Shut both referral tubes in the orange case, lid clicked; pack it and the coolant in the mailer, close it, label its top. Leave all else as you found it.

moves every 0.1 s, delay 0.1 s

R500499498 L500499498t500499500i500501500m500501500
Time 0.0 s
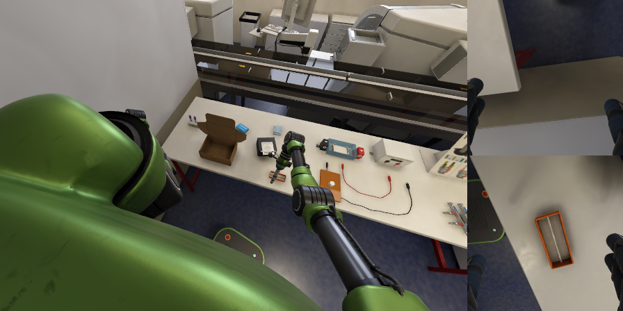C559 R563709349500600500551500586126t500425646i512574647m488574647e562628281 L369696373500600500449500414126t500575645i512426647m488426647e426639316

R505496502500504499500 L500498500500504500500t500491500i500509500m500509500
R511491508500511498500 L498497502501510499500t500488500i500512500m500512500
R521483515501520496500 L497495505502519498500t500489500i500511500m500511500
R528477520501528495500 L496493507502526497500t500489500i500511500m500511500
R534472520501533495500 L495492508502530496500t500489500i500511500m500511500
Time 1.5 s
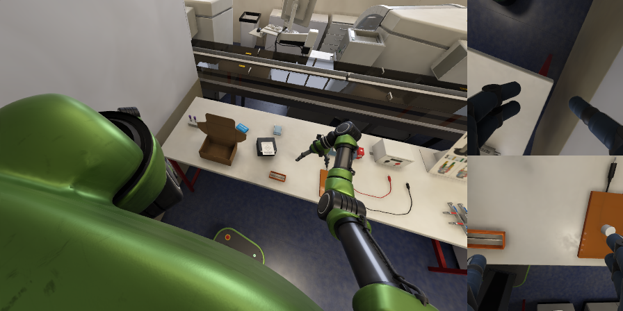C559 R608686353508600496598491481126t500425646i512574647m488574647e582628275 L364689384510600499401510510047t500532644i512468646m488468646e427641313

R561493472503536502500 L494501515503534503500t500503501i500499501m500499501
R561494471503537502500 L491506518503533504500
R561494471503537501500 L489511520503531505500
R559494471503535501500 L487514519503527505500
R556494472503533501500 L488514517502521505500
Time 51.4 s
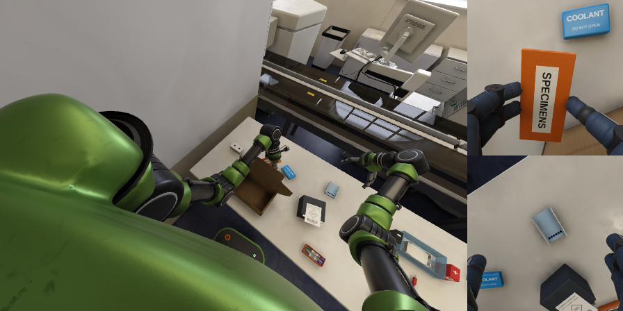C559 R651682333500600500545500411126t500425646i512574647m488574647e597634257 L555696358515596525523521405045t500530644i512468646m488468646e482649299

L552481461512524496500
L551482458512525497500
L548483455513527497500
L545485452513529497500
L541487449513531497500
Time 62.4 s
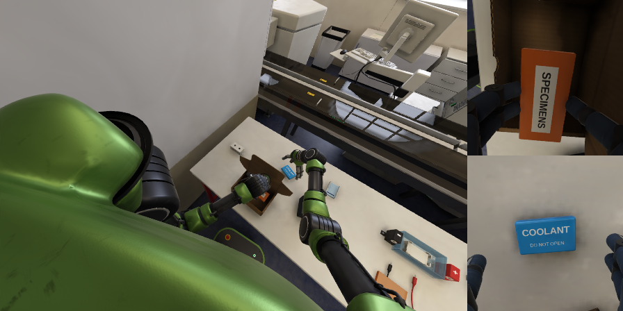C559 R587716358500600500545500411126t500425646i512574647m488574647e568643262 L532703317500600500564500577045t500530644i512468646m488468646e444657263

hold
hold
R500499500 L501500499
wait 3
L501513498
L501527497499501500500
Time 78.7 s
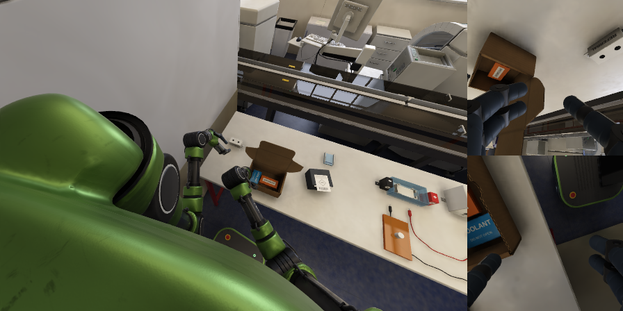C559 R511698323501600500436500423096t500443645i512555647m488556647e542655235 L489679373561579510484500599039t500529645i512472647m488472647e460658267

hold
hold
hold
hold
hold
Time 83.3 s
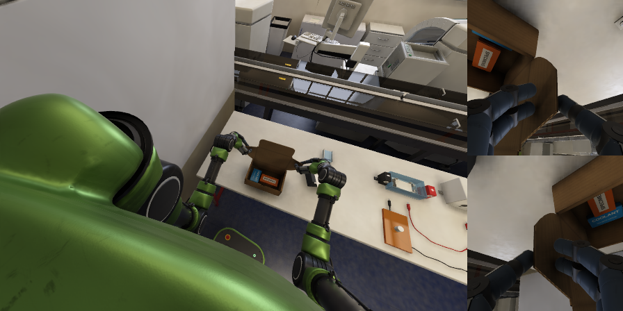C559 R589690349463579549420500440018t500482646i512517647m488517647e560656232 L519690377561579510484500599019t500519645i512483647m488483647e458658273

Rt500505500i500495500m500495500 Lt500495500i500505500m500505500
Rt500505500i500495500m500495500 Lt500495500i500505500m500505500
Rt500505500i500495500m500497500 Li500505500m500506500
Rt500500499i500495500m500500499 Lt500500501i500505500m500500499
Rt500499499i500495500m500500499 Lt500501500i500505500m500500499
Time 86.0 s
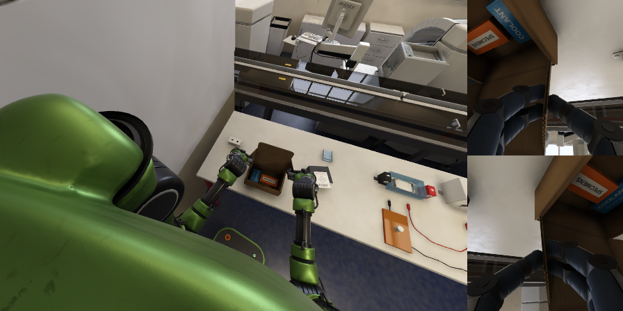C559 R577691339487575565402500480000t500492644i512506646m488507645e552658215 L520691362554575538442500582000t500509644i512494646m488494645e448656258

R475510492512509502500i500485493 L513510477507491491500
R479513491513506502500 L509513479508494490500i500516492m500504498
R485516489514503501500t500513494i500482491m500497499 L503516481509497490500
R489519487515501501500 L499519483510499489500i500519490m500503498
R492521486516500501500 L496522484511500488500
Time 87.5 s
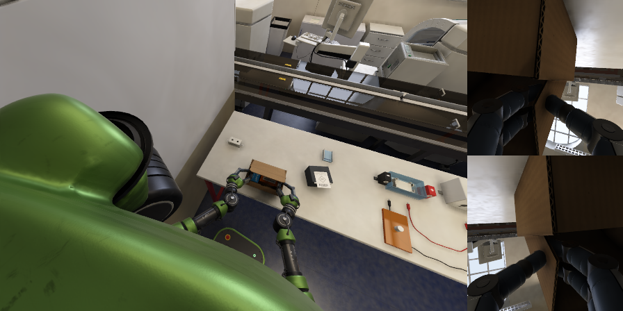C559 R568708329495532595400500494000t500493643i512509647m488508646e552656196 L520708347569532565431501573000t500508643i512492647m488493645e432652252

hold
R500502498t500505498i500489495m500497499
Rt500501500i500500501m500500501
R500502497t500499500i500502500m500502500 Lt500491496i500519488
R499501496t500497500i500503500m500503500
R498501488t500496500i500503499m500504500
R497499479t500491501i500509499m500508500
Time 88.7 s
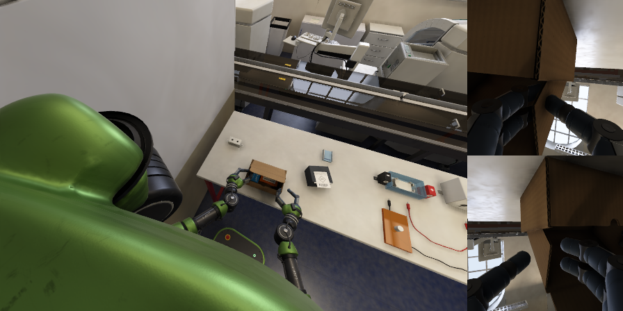C559 R567704316496534594401508493033t500475645i512526647m488525646e553653185 L520708348569532565431501573000t500508643i512492646m488493645e432652252

R473470489497497467500
R471470492497497466500t500499500
R470470493498498466500
R470471494498498465500
R470471495498498465500 Lt500492498i500521487
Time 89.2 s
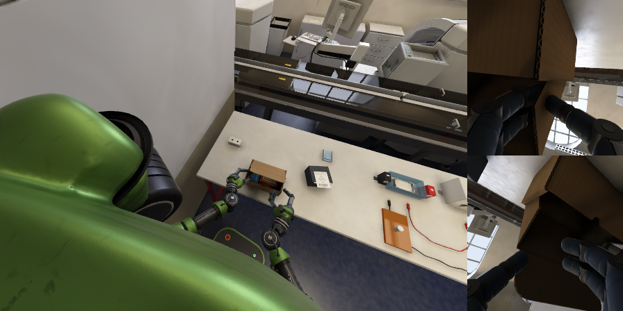C559 R555692311510537592416553488036t500473645i512526647m488526647e564651182 L520708348569532565431501573000t500508643i512492646m488493645e432652252

R471473499497498466500
R473474505497498466500
R476476512497498466500
R478477518497498466500
R480480521497499467500
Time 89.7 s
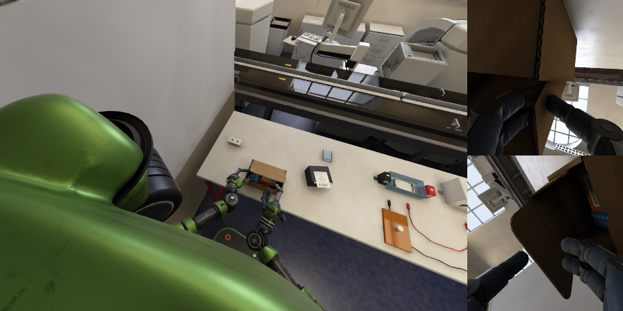C559 R544681313526532591453587483036t500473645i512526647m488526647e569653190 L520708347569532565431501573000t500508644i512492646m488493645e432652252

R482482522497499470500
R485487518497499475500
R488490513498499481500
R493494507
R497497503500500495500
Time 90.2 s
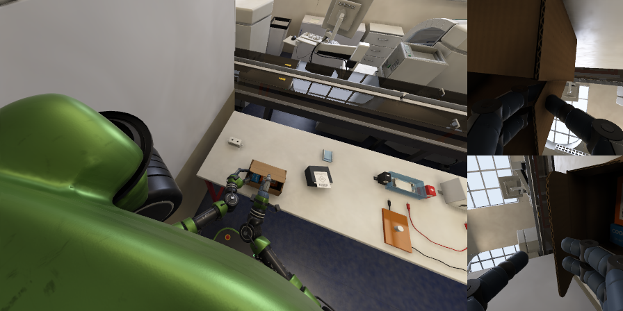C559 R538674320536523590490597479036t500473645i512526647m488526647e564656198 L521708347569532565431501573000t500508644i512492646m488493645e432652252

hold
hold
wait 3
R500501500
hold
hold
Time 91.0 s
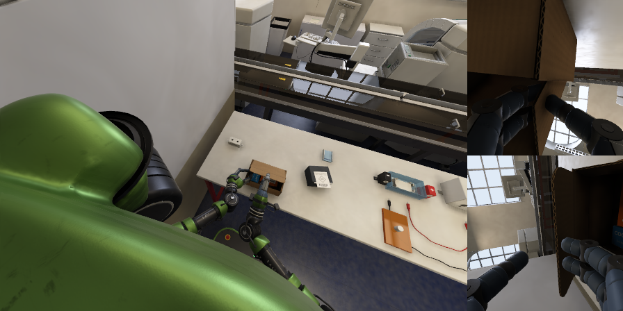C559 R537674321536522590492597479036t500473645i512526647m488526647e563656199 L521708347569532565431501573000t500508644i512492646m488493645e432652252

hold
R503507506t500503501i500495500m500495500
R505515513499500500500t500504501m500494500
R507519517t500504500i500494500
R507519516t500506500i500494500m500494500
R505512510t500506500i500494500m500494500
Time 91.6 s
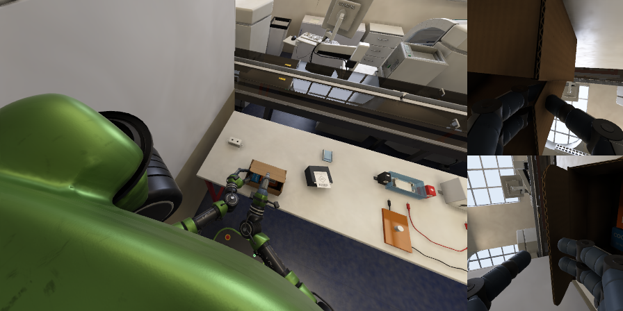C559 R538677324536523590492597479029t500476646i512522647m488522647e561656201 L520708347569532565431501573000t500508644i512492646m488493645e432652252

Rt500505500i500494500m500494500
Rt500506500i500494500m500494500
Rt500506500i500494500m500494500
R500500500t500506500i500494500m500494500
Rt500506500i500494500m500494500
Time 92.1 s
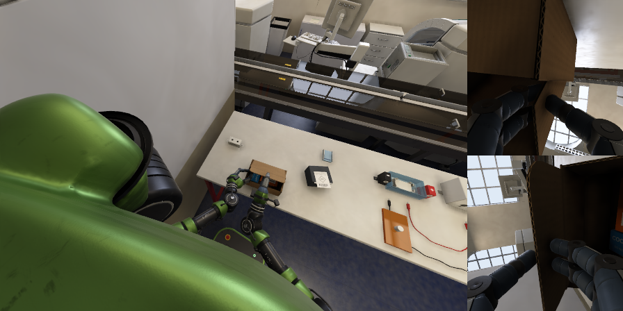C559 R540681327536523590492597478012t500485646i512513647m488513647e559657203 L521708347569532565431501573000t500508644i512492646m488493645e432652252

Rt500506500i500494500m500494500 Lt500493498m500505498
Rt500506500i500499500m500499500
Rt500510495i500492496m500492496
Rt500519489i500484492m500484492
Rt500525483i500477488m500477488
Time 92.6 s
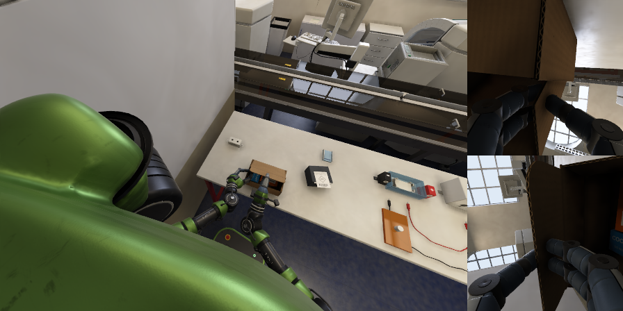C559 R540681327536523590492597478002t500490646i512510647m488510647e559657203 L521708347569532565431501573000t500508644i512492646m488493645e432652252

Rt500524485i500479489m500479489
hold
Ri500479489m500479489
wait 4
R500498499
hold
hold
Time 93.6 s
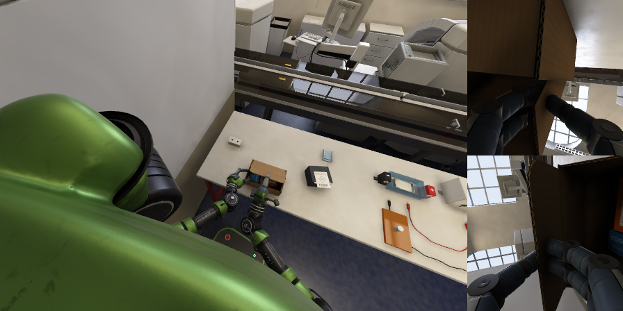C559 R540681327536524590491597478000t500492645i512508646m488508646e559657203 L521708347569532565431501573000t500508644i512492646m488493645e432652252

R500498499
hold
R500498499501499500500
hold
Lt500496499i500511494m500502499
L499502498t500499500i500501500m500501500
Lt500502500i500499500m500498500
L499502498t500503500i500498500m500497500
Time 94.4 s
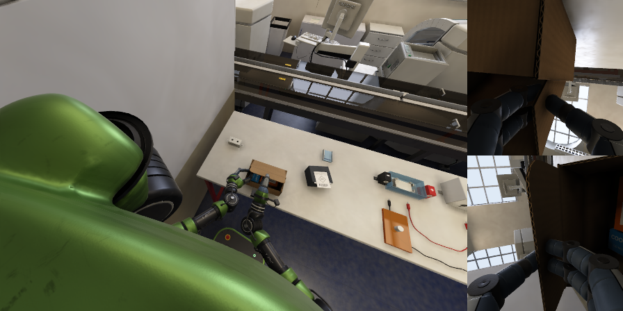C559 R540681327536524590491597478000t500492645i512508646m488508646e559657202 L520708347569532565431501573000t500508644i512491647m488492646e432652252

L496502494t500504500i500497499m500496500
L490500486t500509500i500491499m500492500
L482498479t500518501i500483500m500483501
L475494478t500524501i500477500m500476501
L465490485499497501500t500528501i500473500m500472501
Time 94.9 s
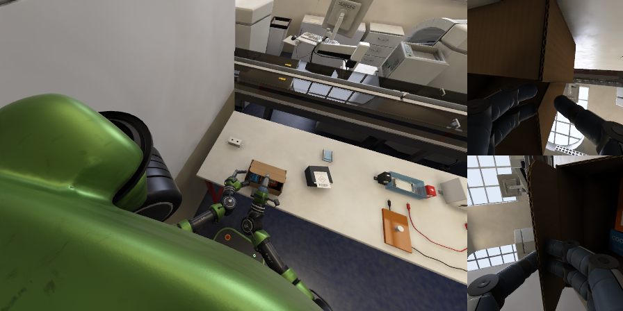C559 R539681327535524590491597478000t500492644i512508646m488508646e559657202 L517708342569533565431501573025t500522645i512479647m488481646e428651250

L454486497498492503500t500523500i500477500m500476500
L457488515494486505500
L472492535490482506500t500507500i500492500
L493498551487484506500m500496500
L511503560486489504500m500498500
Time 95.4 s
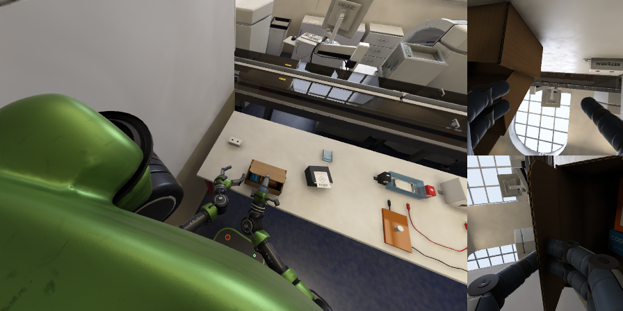C559 R540680327536524590492597478000t500492644i512508646m488508646e560657203 L502704348556541572421502561078t500549645i512453647m488454647e426647241

L520504564487495502500
L524500564488499500500
Rt500522487 L528494558486502499500
L536488547481506497500
L545486529476511496500
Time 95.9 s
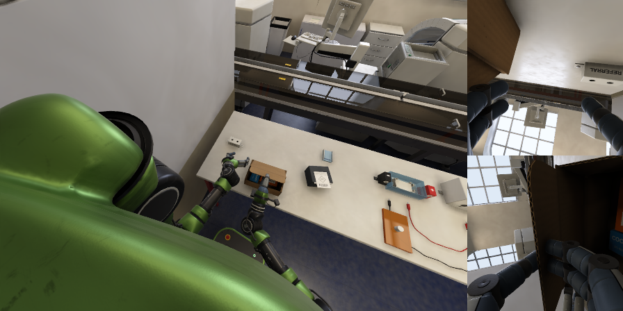C559 R539681327535524590491597478000t500492644i512508646m488508646e559657202 L510705373552556565418512555080t500549646i512452647m488452647e446656254

L552487508473516496500
L553492492472519497500
L550497484472521499500
L544501484473523500500
L538503486474524501500
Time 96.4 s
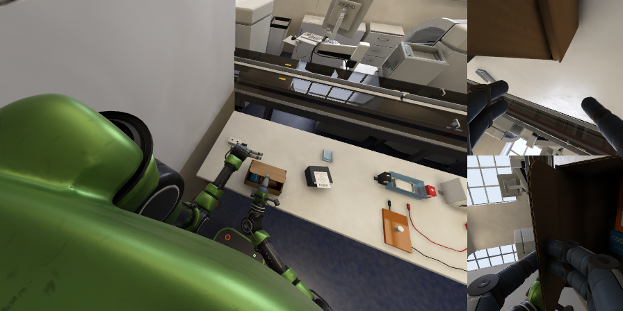C559 R539681327535524590491597478000t500492644i512508646m488508646e559657202 L531702375565572526433539563080t500549646i512452647m488452647e460658274

L533503488474524502500
L529502489475525502500
L527501489476525503500
L526499489477526502500
L525497488477526502500
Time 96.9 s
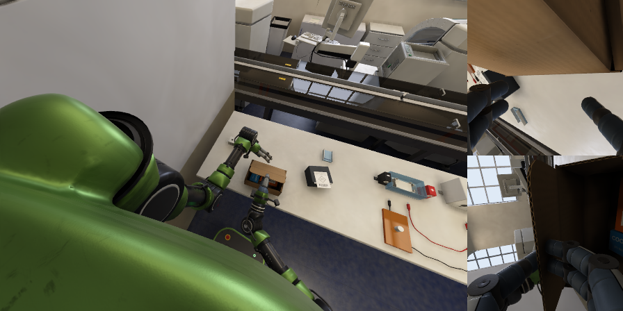C559 R539681327535524590491597478000t500492644i512508646m488508646e559657202 L545703369563573475455561565080t500549646i512452647m488452647e472653295

L524494487478525502500
L521495487480523502500
L517498487483519502500
R500500498503500499500 L510504487488513501500
R500501498508501497500 L504510487494507501500
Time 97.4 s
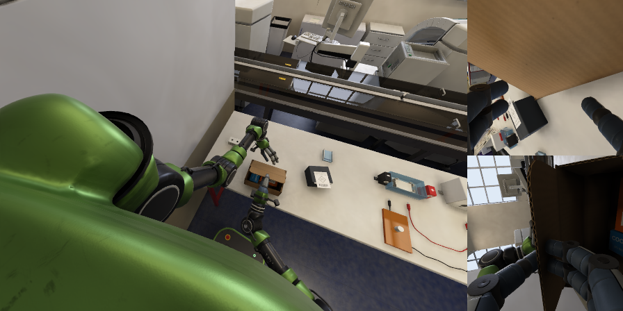C559 R539681327535524590491597478000t500492644i512508646m488508646e559657201 L553702363546561435474579555080t500549646i512452647m488452647e486641315

R499505497511501495500 L499512489
R498511496513500495500 L498508493
R498515497511500496500 L498503497500500500500
R499518499508499497500 L499501499
R500519502
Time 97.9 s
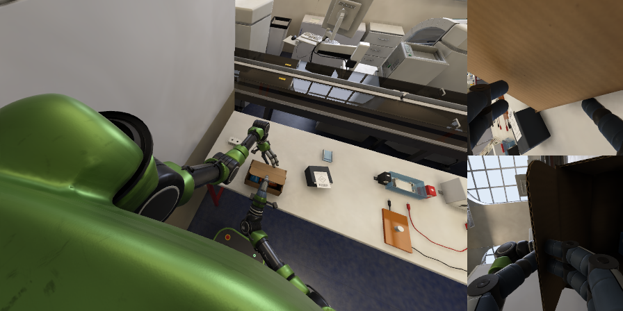C559 R539683326537510592497600491000t500491645i512507646m488507646e557657206 L554706360543559431476581554080t500549646i512452647m488452647e488639318

R502519505502500499500
R503518507i500483491m500483491
R503517509 Lt500498500
R503516509 Lt500497500
R503515508
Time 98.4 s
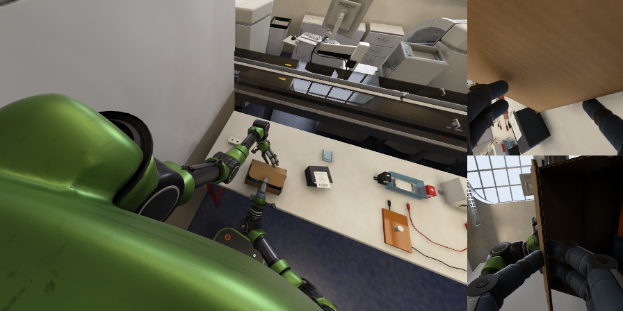C559 R540691327537505593498600496000t500493643i512506646m488506646e553658211 L554706360543559431476580554081t500550645i512452647m488452647e489638318

R503511506t500520490i500481490m500481490
R502507504
Rt500519491i500479489m500479489
hold
hold
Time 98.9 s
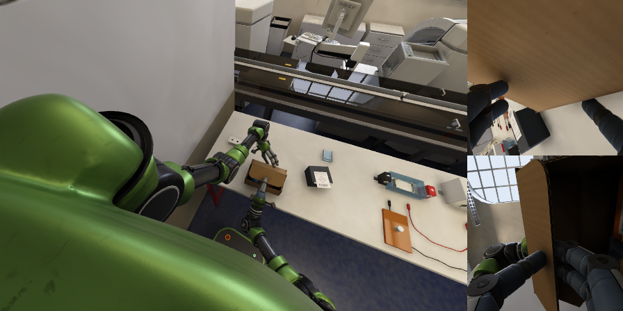C559 R540694329537504593498600496000t500494642i512508646m488508646e551658215 L554706360543559431476581554080t500549645i512452647m488452647e489639318

R500502500497499501500t500514494i500483492m500483492 L499500497
R500503499495498502500t500505498i500494497m500494497 L499500496t500498501
R500505498489497504500t500499500i500501500m500501500
R500507497484495506500t500498500i500502500m500502500 L499501496
R500508495480494507500t500497500i500503499m500503499 L498501495501500499500t500497500
R500509494478492507500t500496500i500503499m500503499 L498501495502500499500
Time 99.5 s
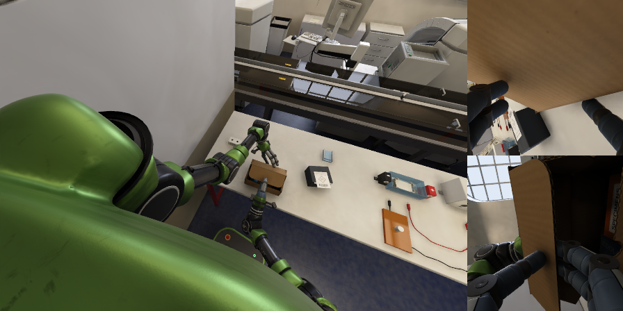C559 R540696328534515593495599486001t500492643i512510647m488510647e554658210 L554706360543559431476580554080t500550646i512452647m488452647e488639317

R500509493477492507500t500486502i500514499m500513499 L498501494502499499500
R500509494476492507500t500480502i500518499m500517499 L499501495502499499500
R500508494476492506500t500479502i500517499m500516499 L499501495503499499500
R500507494476492506500t500483501i500507500m500507500 L498501495504500498500
R501506494477492505500t500488500i500500501m500500501 L498502494505500498500
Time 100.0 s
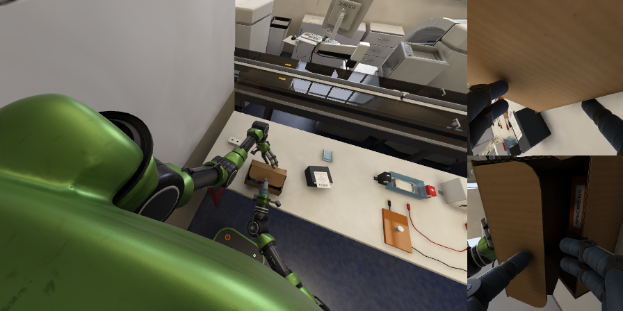C559 R540700326521547586489588455037t500472645i512527646m488526646e559656198 L554706359544561434477578558080t500549645i512452647m488452647e486641315

R501505496479492504500t500493501i500497501m500497501 L498502494506500497500
R500505499484493503500t500496501m500498500 L497503493508500497500
R500506502489495502500t500499502 L497503492510500496500
R500507505t500501502 L497503492510500496500
R500508506t500501502 L497503492510500496500
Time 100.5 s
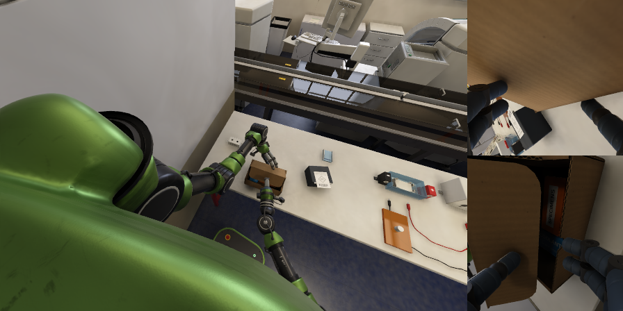C559 R540704324511569571490572431044t500465645i512527647m488526647e559655193 L553706358547565441480573565079t500548646i512451647m488452647e483646309

R500508505t500500501 L498504493509501497500
R499509504 L498504493510501497500i500501500
R499509501t500498500 L498505493510500496500t500499500
R498510499 L498504492511500496500
R497511497 L497505493511500496500
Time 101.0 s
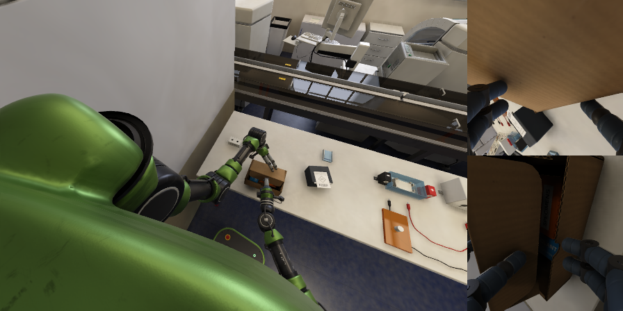C559 R541708326510571570491571430039t500471646i512526647m488526647e558656195 L553707357550570450484565574079t500548646i512451646m488452647e478650301

R497511495 L497505493511500496500
R497511495 L498505494510500496500t500500501i500502501
R497510495 L498505494509500497500
L498504495507500498500t500501500
hold
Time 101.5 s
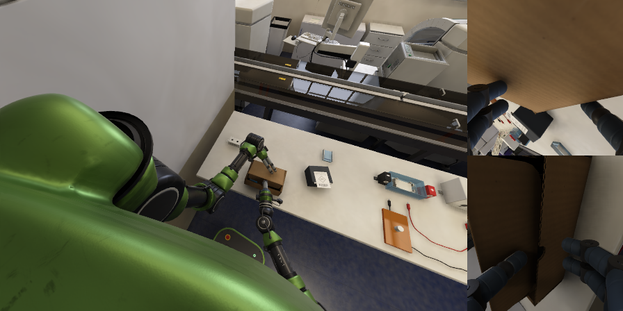C559 R540713324510571570491571430038t500472645i512526647m488526647e558656196 L552708356555573460487555583080t500548646i512451646m488452647e474653293

R499500500 Li500503501
hold
hold
hold
R498495489501501502500 L500502497502501500500
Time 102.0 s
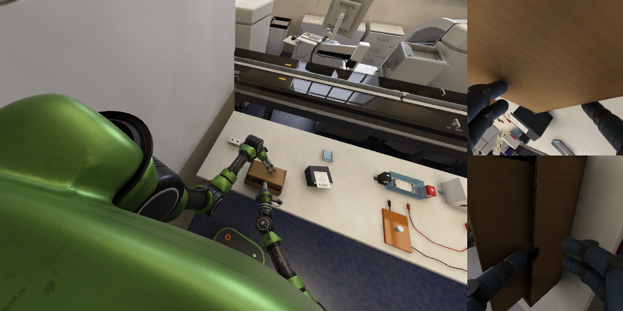C559 R540714323510571570491570430038t500472645i512526647m488526647e558656196 L552709356556574462488552584080t500549646i512451647m488452647e473654292

R499492477501504506500t500495501 L500503497503501499500
R508489471502509513500 L500504496506501498500
R520488472503515520500t500499500 L499504496508500497500i500504500
R530489475504519525500t500504500 L499504495510500496500
R534490478505521527500t500505499 L498505495512500496500
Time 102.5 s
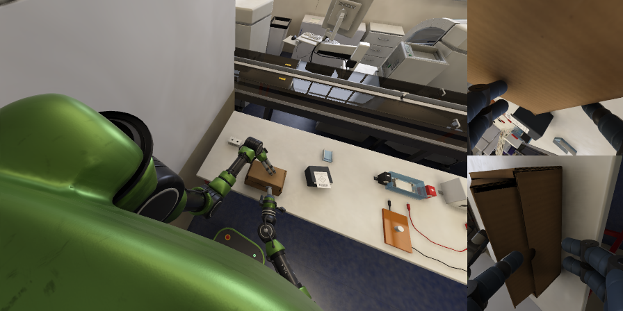C559 R543711315506571571471569434042t500468646i512526647m488526647e561654188 L552710355557575466490548587080t500549646i512451647m488452647e472655290

R535492481505522527500 L498505496514500495500
R536493485506522527500 L498506496514500495500
R536496488506522527500t500501500 L498506496514500494500
R536498491506522527500 L498506496514500494500
R535499494505522527500 L498505497513500495500
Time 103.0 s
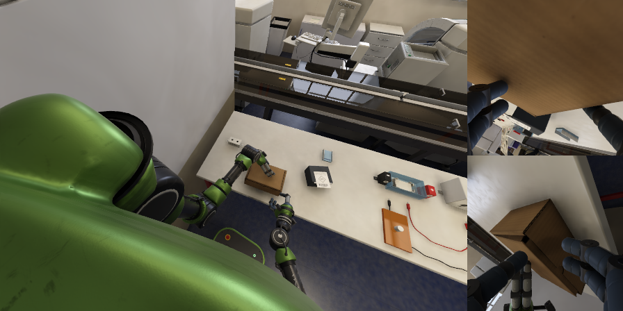C559 R559708308501566575428552455037t500472645i512526647m488526647e559651179 L552712355562575479493532595080t500549646i512452647m488452647e466657282

R535500497505522527500 L499505497511500496500
R535502499506523526500 L499503498508500497500
R535503501506523526500 L499504498
R535504503506523526500
R534503504507522527500 L499505499502500500500
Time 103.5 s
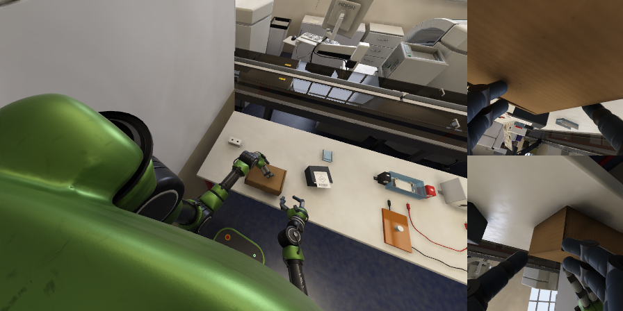C559 R572708308501561579404524483037t500472646i512526647m488526647e551651179 L552712355566574488494521598080t500549646i512452646m488452647e463657277

R534503505507522527500 Li500504501
R533503505507522527500
R533502506507522526500
R532501505507522526500 Li500505501
R532500506507522526500
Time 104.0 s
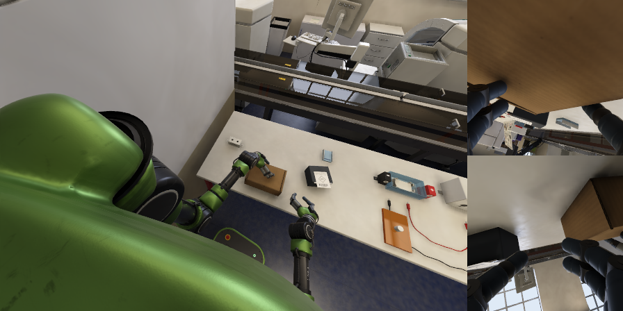C559 R588710310506552585404480518037t500473646i512526647m488526647e544653186 L552712355567573488494521598080t500549646i512451646m488452647e463657277

R532499505507522527500
R532498506507522527500 Li500506501
R532497505507521527500
R532497505508521527500
R532498505508521527500
